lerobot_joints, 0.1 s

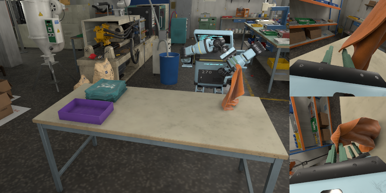R joints 146 5 -78 67 104 -65 68, 585 137 338, 30 65 -70, 11 -75 -65, 10. L joints 159 12 -131 122 56 -108 143, 549 195 161, 76 61 -22, 63 -78 0, 29. Torso joints 300. Base. Camera 2165 -114 788, -87 -25 -43, -26 96 -3
{"right_j1.pos": 146.3, "right_j2.pos": 4.8, "right_j3.pos": -78.1, "right_j4.pos": 67.1, "right_j5.pos": 104.5, "right_j6.pos": -65.0, "right_j7.pos": 67.7, "right_grip.pos": 9, "left_j1.pos": 158.8, "left_j2.pos": 12.4, "left_j3.pos": -130.7, "left_j4.pos": 122.4, "left_j5.pos": 55.7, "left_j6.pos": -107.7, "left_j7.pos": 142.6, "left_grip.pos": 27, "t1.pos": 299.9, "forward.pos": 0.0, "left.pos": 0.0, "turn_left.pos": 0.0}

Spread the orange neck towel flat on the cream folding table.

{"right_j1.pos": 146.4, "right_j2.pos": 4.8, "right_j3.pos": -78.0, "right_j4.pos": 67.0, "right_j5.pos": 104.5, "right_j6.pos": -65.0, "right_j7.pos": 67.7, "right_grip.pos": 6, "left_j1.pos": 159.7, "left_j2.pos": 15.7, "left_j3.pos": -131.0, "left_j4.pos": 126.2, "left_j5.pos": 50.7, "left_j6.pos": -105.1, "left_j7.pos": 141.0, "left_grip.pos": 27, "t1.pos": 298.9, "forward.pos": 0.0, "left.pos": 0.1, "turn_left.pos": 0.0}
